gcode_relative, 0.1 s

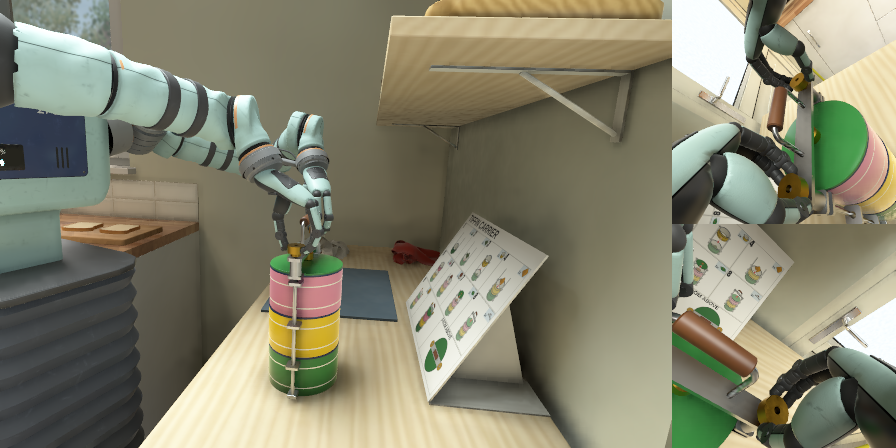R 496 127 1120, 0 0 -100, 100 1 0, 23, tips 12 22 104, 21 57 105, 5 58 105. L 457 266 1121, 0 0 -100, -77 64 0, 22, tips 14 -22 104, 19 -57 105, 4 -57 105. Base. Camera 768 -348 1259, -39 90 -19, 91 41 4

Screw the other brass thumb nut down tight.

T1 G91 G1 X0.0 Y0.0 Z0.0 A0.0 B0.0 C0.2 S26.9
T2 G91 G1 X0.0 Y0.0 Z0.0 A0.0 B0.0 C0.0 S24.2
T2 M100 (thumb) 0.2 1.2 -0.3
T2 M100 (middle) 0.1 -1.4 -0.5
